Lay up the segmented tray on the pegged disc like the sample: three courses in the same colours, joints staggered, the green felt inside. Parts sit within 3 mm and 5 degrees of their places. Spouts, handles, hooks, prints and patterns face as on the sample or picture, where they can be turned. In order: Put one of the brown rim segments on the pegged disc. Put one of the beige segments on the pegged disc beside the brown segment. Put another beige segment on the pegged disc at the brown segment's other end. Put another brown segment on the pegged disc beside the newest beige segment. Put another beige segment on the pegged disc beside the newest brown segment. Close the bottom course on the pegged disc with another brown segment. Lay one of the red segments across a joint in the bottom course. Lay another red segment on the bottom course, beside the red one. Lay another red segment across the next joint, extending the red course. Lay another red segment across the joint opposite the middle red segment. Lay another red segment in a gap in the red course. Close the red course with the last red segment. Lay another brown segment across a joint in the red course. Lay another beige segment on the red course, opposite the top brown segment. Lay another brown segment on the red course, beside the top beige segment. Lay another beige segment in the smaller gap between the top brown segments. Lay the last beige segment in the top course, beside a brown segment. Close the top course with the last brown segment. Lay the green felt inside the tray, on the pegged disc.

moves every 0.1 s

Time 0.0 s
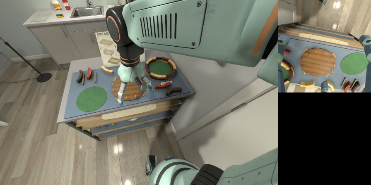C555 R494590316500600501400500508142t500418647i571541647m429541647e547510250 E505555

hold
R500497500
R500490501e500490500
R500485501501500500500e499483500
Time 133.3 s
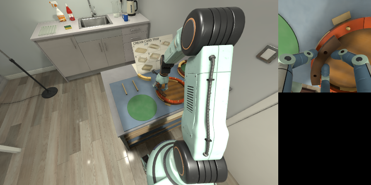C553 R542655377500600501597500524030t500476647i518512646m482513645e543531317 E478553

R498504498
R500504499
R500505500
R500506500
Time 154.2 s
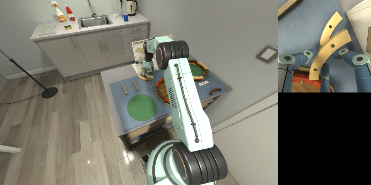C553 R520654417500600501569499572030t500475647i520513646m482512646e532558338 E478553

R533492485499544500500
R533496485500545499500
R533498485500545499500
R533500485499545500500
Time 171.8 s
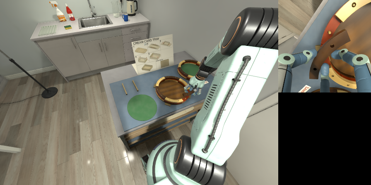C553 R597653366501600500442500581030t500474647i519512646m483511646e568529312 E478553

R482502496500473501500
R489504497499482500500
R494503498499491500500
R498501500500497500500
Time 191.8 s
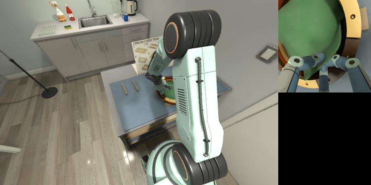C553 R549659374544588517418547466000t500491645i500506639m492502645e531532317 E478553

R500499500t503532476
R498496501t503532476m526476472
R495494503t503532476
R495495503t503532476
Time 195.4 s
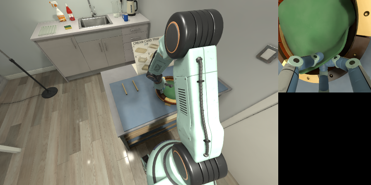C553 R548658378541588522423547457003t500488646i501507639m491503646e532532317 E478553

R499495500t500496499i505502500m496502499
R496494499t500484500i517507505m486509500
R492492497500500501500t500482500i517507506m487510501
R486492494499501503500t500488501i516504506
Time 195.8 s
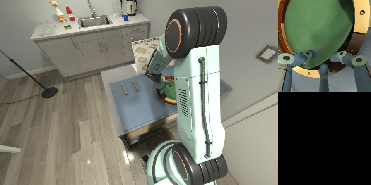C553 R546656377541589522422546457027t500475646i513512643m481509646e532530314 E478553

R482490491497502504500t500497500i510501503
R490480490497506506500i506500502m498502500
R503471489496509508500t500501500
R522470488496507509500
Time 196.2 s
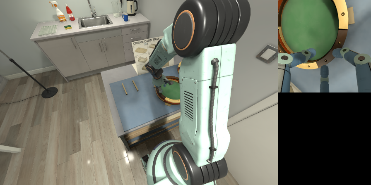C553 R543647372534593515415537462039t500472646i523513646m477513647e534524307 E478553

R537475488496504508500
R546479488497502507500
R548482488497501506500
R544485489497500505500
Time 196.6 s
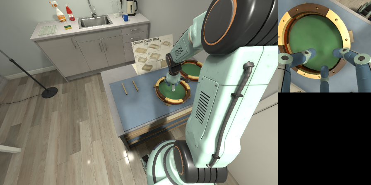C553 R563637366523597509410524464039t500472646i523514646m476514647e544518298 E478553

R534489492498500504500
R523493495499500503500
R514496497
R506498498
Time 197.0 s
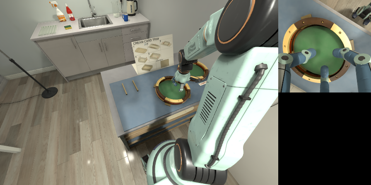C553 R572634364519598508409520463039t500472646i523513646m476514647e549516295 E478553

hold
R500500500
hold
Rt500494500i506504500m494504500
R500503504499500501500t500482500i517509500m484509500
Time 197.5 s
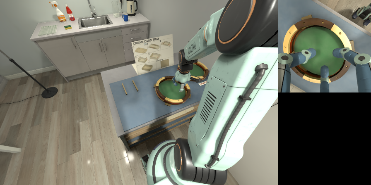C553 R572634364519598508409521463041t500471646i524514646m475514647e549516295 E478553

R500507509499499502500t500471500i526515500m475515500
R501513516498499504500t500465500i532518500m469518500
R501520523497498506500t500463500i534519500m466519500
R501527532497497508500t500477500i524514499m476514499
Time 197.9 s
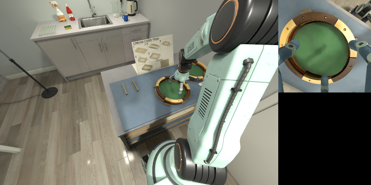C553 R572640371513599504409514461120t500431647i559534648m442534648e551521304 E478553

R500533536496497510500t500489500
R500538531497498509500t500495499
R500542523498498506500
R500538512500499503500t500499500
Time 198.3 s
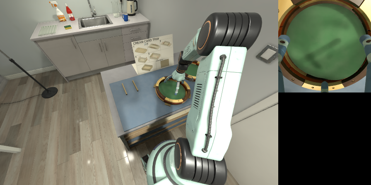C553 R572656383501600499410501457142t500418647i571541647m430541647e556535322 E478553

R500531504
R500520499t500501500
R500512499
R500506500
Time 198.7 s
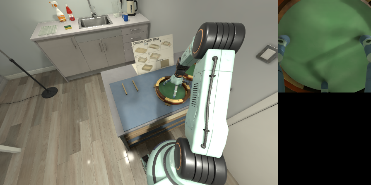C553 R572665385500600499410500457142t500418647i571541647m429541647e558541327 E478553

hold
hold
R502501501
R504501502m499500500
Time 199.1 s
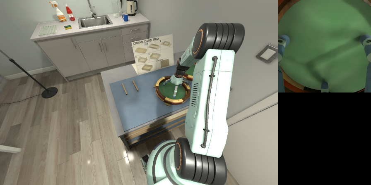C553 R572666385500600500410500457142t500418646i571541646m429542646e558541327 E478553

hold
R502500500t500499500
R501496500m500499500
R501490500
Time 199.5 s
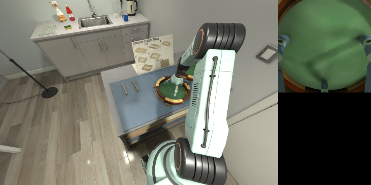C553 R573665385500600500410500457142t500418646i571541646m429541647e558541327 E478553

R500480500
R500470499
R499461492500500498500
R499456484501501496500
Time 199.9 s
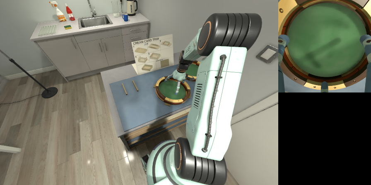C553 R573651383502600501410502457142t500417646i571541646m429541647e557534320 E478553

R498459472503502493500
R497466463504503490500
R497474465503503491500
R498480472502502493500
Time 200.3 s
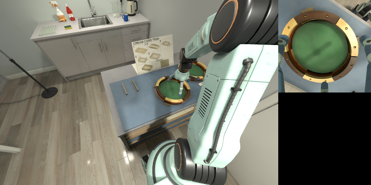C553 R572637369515599506409516462142t500417646i571541646m429541647e551520303 E478553

R499486481502502495500
R499492489501501497500
R499497495
R500499499
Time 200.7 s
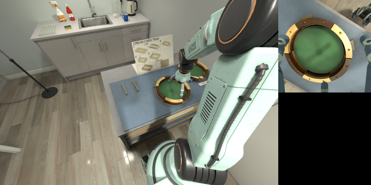C553 R572634364519598508409520463142t500417646i571541646m429541647e549516295 E478553

hold
hold
hold
hold
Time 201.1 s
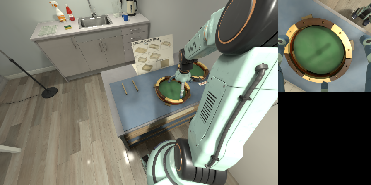C553 R572634364519598507409520463142t500417646i571541646m429541647e549516295 E478553

hold
hold
hold
hold
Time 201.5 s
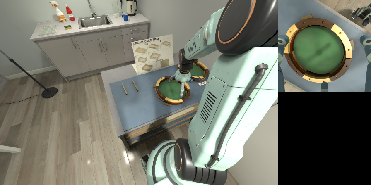C553 R572634364519598507409520463142t500417646i571541646m429541647e549516295 E478553

done
